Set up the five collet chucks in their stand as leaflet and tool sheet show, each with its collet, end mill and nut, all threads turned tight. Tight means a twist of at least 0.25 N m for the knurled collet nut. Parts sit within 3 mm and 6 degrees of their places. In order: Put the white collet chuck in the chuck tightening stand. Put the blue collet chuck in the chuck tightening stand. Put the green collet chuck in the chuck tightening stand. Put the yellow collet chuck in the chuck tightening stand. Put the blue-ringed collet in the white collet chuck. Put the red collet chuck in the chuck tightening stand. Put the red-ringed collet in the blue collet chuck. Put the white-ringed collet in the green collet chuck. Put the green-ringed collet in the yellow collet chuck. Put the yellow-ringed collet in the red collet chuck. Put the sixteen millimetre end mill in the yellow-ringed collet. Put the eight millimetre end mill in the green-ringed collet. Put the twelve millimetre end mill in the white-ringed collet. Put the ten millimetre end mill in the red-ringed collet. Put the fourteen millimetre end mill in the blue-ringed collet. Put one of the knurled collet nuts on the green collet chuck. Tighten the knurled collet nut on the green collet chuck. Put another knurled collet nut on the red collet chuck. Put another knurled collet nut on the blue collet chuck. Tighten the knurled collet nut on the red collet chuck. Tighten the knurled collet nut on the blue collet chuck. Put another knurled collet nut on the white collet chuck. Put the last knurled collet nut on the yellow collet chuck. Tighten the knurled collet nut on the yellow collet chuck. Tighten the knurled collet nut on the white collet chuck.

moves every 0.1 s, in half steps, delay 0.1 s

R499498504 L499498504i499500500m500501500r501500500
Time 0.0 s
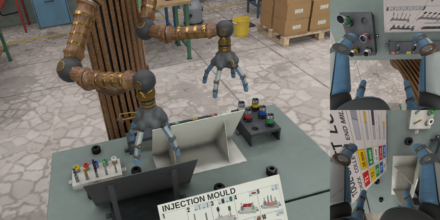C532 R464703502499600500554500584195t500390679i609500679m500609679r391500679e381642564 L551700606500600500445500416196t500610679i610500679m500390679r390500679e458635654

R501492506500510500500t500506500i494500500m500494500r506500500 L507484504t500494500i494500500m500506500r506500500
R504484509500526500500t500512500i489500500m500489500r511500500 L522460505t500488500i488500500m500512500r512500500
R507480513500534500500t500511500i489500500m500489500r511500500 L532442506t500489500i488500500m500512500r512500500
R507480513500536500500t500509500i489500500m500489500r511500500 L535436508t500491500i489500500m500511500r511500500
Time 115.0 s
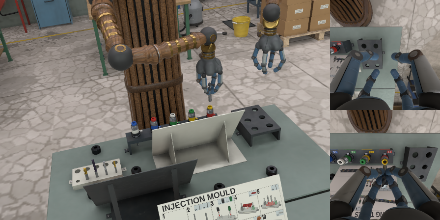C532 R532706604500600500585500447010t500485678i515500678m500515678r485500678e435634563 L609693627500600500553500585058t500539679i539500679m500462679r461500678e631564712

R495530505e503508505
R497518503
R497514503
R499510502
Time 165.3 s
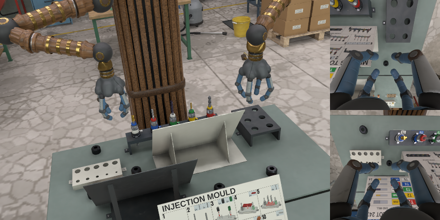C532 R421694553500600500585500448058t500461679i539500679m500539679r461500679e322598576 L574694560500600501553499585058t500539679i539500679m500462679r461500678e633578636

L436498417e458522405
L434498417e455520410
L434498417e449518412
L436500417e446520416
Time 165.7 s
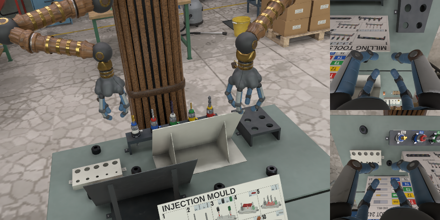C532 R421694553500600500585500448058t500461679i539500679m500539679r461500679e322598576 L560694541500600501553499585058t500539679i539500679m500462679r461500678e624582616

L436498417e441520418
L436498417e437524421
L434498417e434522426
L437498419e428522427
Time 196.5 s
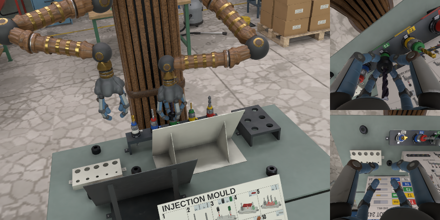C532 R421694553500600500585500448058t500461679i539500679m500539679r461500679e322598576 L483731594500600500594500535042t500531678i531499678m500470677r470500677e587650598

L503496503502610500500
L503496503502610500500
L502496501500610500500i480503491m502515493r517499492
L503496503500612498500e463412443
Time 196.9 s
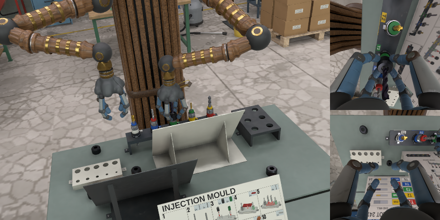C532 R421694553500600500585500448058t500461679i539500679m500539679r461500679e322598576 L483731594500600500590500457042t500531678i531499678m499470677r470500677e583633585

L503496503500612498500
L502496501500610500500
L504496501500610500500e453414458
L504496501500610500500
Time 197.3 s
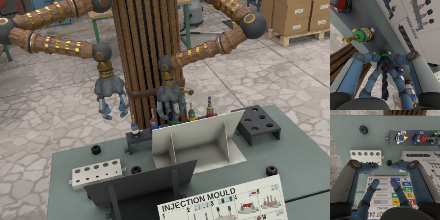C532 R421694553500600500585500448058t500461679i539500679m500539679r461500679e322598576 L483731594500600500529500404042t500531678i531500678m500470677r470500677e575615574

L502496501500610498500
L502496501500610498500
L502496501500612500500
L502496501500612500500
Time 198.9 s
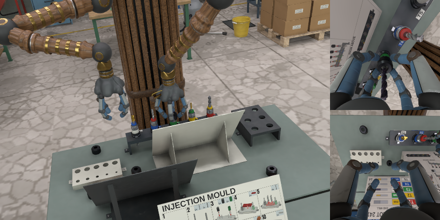C532 R421694553500600500585500448058t500461679i539500679m500539679r461500679e322598576 L483730594501600500400501497050t500535678i535500679m500466678r466500678e543581562

L503500503498392500500i503500500m500499500r498500500
L501500504498392500500t500502501m500498501r498500501
L500500502498392500500m500498501r497500501
L500500502500394500500m499498501e556568527
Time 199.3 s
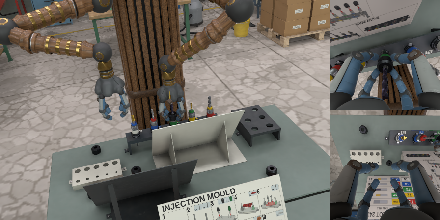C532 R421693553500600500585500448058t500461679i539500679m500539679r461500679e322598576 L484730594500600500435500424053t500536678i538499679m501464678r464500678e561597566

L501500504500428500500t500501500r498500501
Lt500501500
hold
Lm500499500
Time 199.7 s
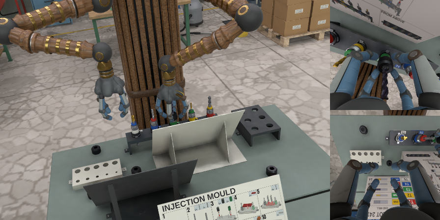C532 R421694553500600500585500448058t500461679i539500679m500539679r461500679e322598576 L484730594500600500482500402057t500538679i539499679m500462678r462500679e569607570

L500500502500498500500
L502500501500462500500
L503498503498418500500
L503500503498396500500
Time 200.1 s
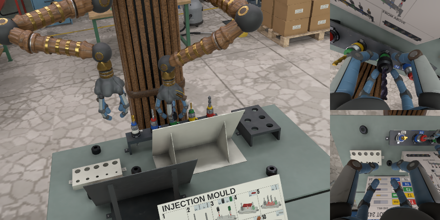C532 R421694553500600500585500448058t500461679i539500679m500539679r461500679e322598576 L483730594501600500493500400058t500539679i539499679m500461678r461500679e571609571

L503500503499392502500
L503500503500392500500e538578546
L500500502500392500500
L498500500498392500500
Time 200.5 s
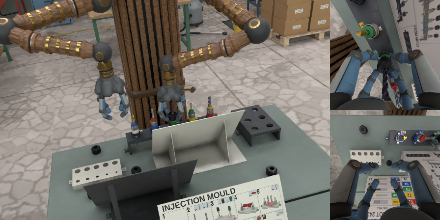C532 R421693553500600500585500448058t500461679i539500679m500539679r461500679e322598576 L484730594500600500568500426058t500539679i539499679m500461678r461500679e581627581

L500500502498392500500
L503500503500392500500
L503500503500392500500e509578562
L501500504498392499500
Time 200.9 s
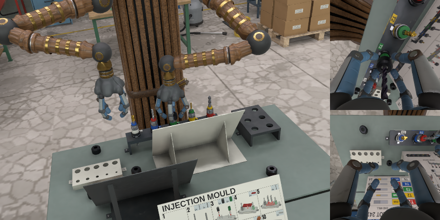C532 R421694553500600500585500448058t500461679i539500679m500539679r461500679e322598576 L483730594500600501600500500058t500539679i539499679m500461678r461500679e587645595

L501500504498392499500
L500500502498392500500
L501500504500392500500
L501500504500392500500
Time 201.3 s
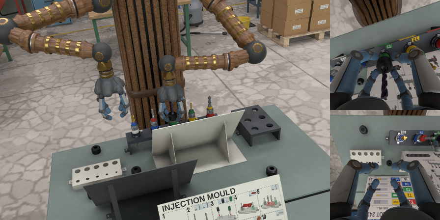C532 R421694553500600500585500448058t500461679i539500679m500539679r461500679e322598576 L483730594500600500568500574058t500539679i539499679m500461679r461500679e586664610

L503500503498392499500
L500500502498392499500e460568578
L500500502498396500500t500498500i498501500m500501500r502500500
L500500502500430498500t500495500i495500500m500504500r506500500e470536545
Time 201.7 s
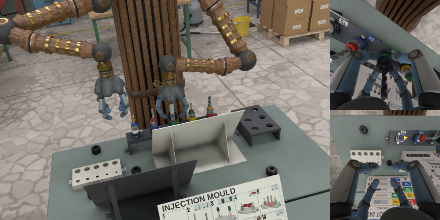C532 R421693553500600500585500448058t500461679i539500679m500539679r461500679e322598576 L483730594500600500491500600058t500539679i539500679m500461679r461500679e579681629

L501500504500472498500t500495500i495500500e492504502
Lt500495500i495500500m500504500r506500500e510488481
L502500501498506500500t500496500i495500500m500504500e515482476
L502498501500540500500t500499500i499500500m500504500e526464454
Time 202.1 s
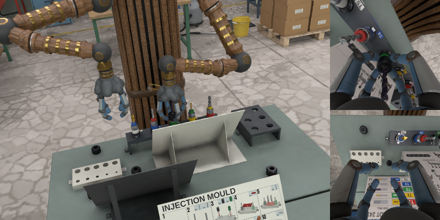C532 R421694553500600500585500448058t500461679i539500679m500539679r461500679e322598576 L483731594500600500460500591049t500533679i534500679m500465679r467500679e577684634

L503498503500582500500t500498499i497500499m500501500r503500499
L500500502500604500500t500493497i489501495m500508496r511500495
L500500502500610500500t500488495i482501492m501514493r517500492
L500498502500612500500t500487494i480502491m501517492r519500491
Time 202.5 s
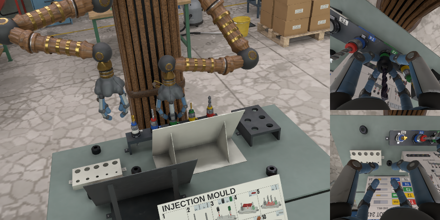C532 R421694553500600500585500448058t500461679i539500679m500539679r461500679e322598576 L483731594501600499509501600045t500532679i533499679m499468678r469500679e583673620

L502496501502610501500i481502491e520412415
L500496502502602501500m501515493
L501496504500592500500e505440447
L501496504500590500500
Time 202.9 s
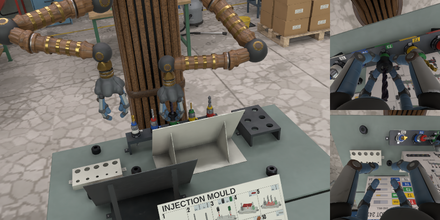C532 R421694553500600500585500448058t500461679i539500679m500539679r461500679e322598576 L483731594500600500578500562042t500531678i532499679m500469677r471499678e587656603

L501496504502596500500
L501496504502604500500
L501496504500608500500
L503496503500608500500
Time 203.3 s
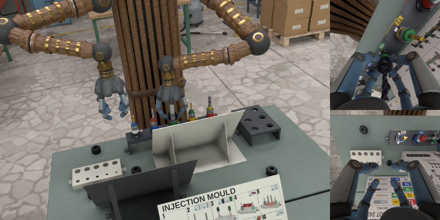C532 R421694553500600500585500448058t500461679i539500679m500539679r461500679e322598576 L483731594500600500600500494042t500531678i532499679m500469677r470499678e585641591

L503496503502608500500
L503496503502610500500
L503496503500610500500
L503496503500608500500e454414454
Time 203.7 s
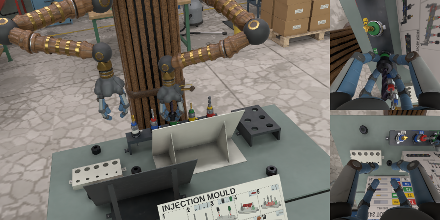C532 R421694553500600500585500448058t500461679i539500679m500539679r461500679e322598576 L483731594500600500562500422042t500531678i532499679m500469677r470499678e579624579

L503496503500608500500m500514494r517500492
L503496503500608500500
L503496503500608498500
L502496501500608498500
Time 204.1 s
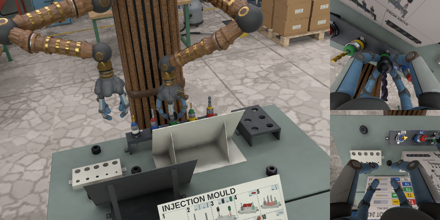C532 R421694553500600500585500448058t500461679i539500679m500539679r461500679e322598576 L483731594500600500485500401042t500531678i532499679m500469677r470500678e569606570

L502496501500608500500
L502496501500608500500
L502496501500610498500e417426481
L502496501500608498500i482504491m503514494r517498492
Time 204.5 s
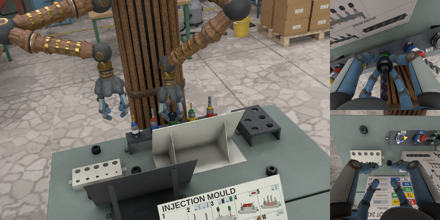C532 R421694553500600500585500448058t500461679i539500679m500539679r461500679e322598576 L483731594500600500417500444042t500531678i532498679m498469677r470501678e555591564

L502496501500602500500i482507491m506513494r517495492
L502496501500594500500i482511491m509513494r517492492
L502496501500560500500i482512492m511514494r517490492e459472500
L502498501500524500500i482513491m512514493r517488491
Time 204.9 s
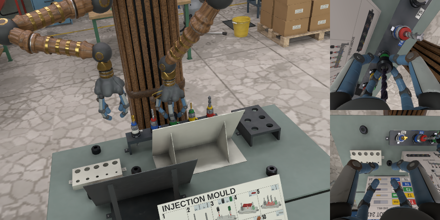C532 R421694553500600500585500448058t500461679i539500679m500539679r461500679e322598576 L483731594500600500401500516041t500530678i531494678m494469677r471506678e538578562

Li482515491r517486491
hold
Lt500491496i484510493m507512495r514491494
Lt500496499i494504498m504504499r505496498
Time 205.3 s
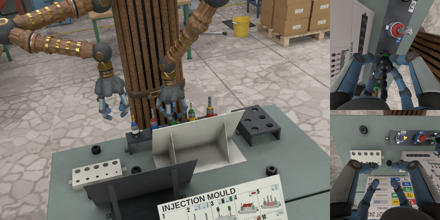C532 R421693553500600500585500448058t500461679i539500679m500539679r461500679e322598576 L483731594500600500403500525041t500530678i531494678m495470677r471505678e537578562

Lt500501500i501500500m500499500r499500500
Lt500501500m500499500
L502498501500498500500t500502500i502501500m501498500r499499500
L502498501500460500500t500502500i502501500m501498500r498499500
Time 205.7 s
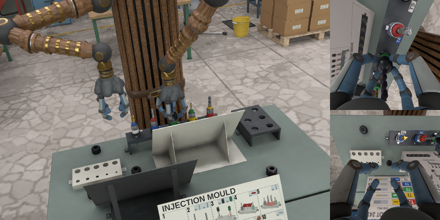C532 R421694553500600500585500448058t500461679i539500679m500539679r461500679e322598576 L483731594500600500403500526045t500532679i532494678m494468678r469506679e537577562

L501496504500422500500t500505500i505501500m501495500r494498500
L503470503500436500500t500505500i505503500m503494500r493497499e579528509
L503434503i504504500m504496501r494496500e563484513
L501408504498496500500t500502500i502504500m504498501r497496500e532434515
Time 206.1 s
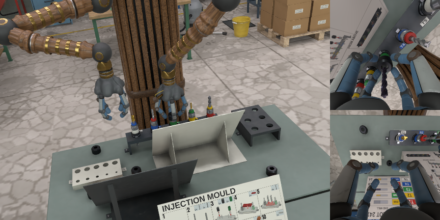C532 R421694553500600500585500448058t500461679i539500679m500539679r461500679e322598576 L483728594500600501401500487054t500537679i536495678m495464678r464504678e549583563

L499396504e531420519
L506392499500498500500i501502500e554430528
L518398491500492500500m501500500e579452536
L540424478500482500500e588464540
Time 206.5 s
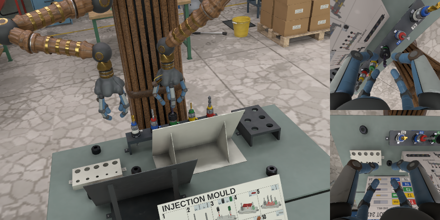C532 R420694553500600500585500448058t500461679i539500679m500539679r461500679e322598576 L484706594500600499401500484058t500538679i538499678m499462679r461500678e558568567

L559454463502470500500e595484544
L567476455502464500500e602510547
L569490454500464500500e590512546
L567498455500464500500e566498541
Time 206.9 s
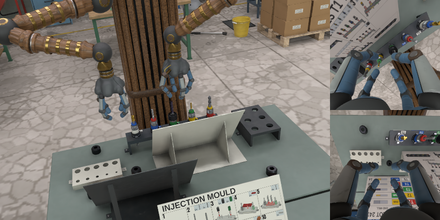C532 R421694553500600500585500448058t500461679i539500679m500539679r461500679e322598576 L494694586500600500407500464058t500539679i539500678m500462679r461500678e579565577

L566500457500464498500
L565500455500464498500
L565498455498464500500
L567498455498464500500
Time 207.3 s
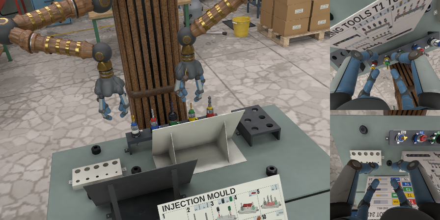C532 R421694553500600500585500448058t500461679i539500679m500539679r461500679e322598576 L509694576500600500420500440058t500539679i539500678m500462679r461500678e593564586

L569498456500464500500
L568500456500464500500e532494531
L568500456498464499500e530498530
L565498455498464499500e544526536
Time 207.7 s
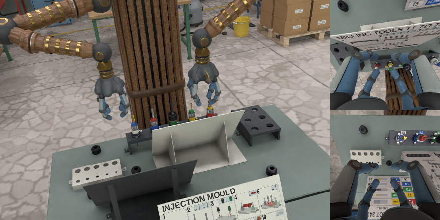C532 R421693553500600500585500448058t500461679i539500679m500539679r461500679e322598576 L523694565500600500440500420058t500539679i539500678m500462679r461500678e602562595

L566498457500464500500e549538539
L568500456500464500500
L567500455500464500500
L565500455500464498500
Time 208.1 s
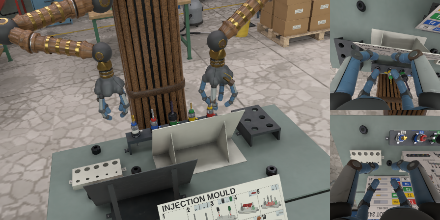C532 R421693553500600500585500448058t500461679i539500679m500539679r461500679e322598576 L537694555500600500464500407058t500539679i539500678m500462679r461500678e611567603

L564498457498464499500
L564498457498464500500e512506514
L566498457500464500500e508506508
L567498455500464498500e505510503
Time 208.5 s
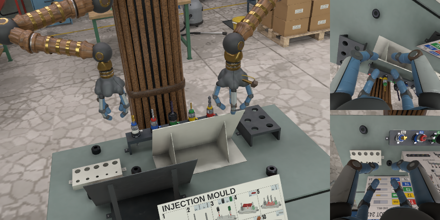C532 R421694553500600500585500448058t500461679i539500679m500539679r461500679e322598576 L551694544499600500491500400058t500539679i539500678m500462679r461500678e615569607

L565500455498464499500e505512503
L566500457498464500500e505514503
L566498457498464500500
L566498457500464498500
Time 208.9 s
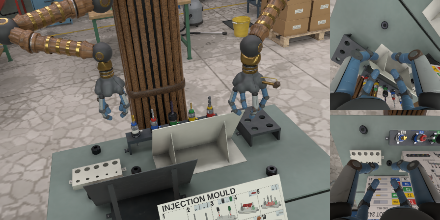C532 R421694553500600500585500448058t500461679i539500679m500539679r461500679e322598576 L566694534499600500519500402058t500539679i539500678m500462679r461500678e617571609

L565500455500464498500
L563510456498464499500e494524485
L564524457498464499500e491528480
L550552467500472500500e490550476
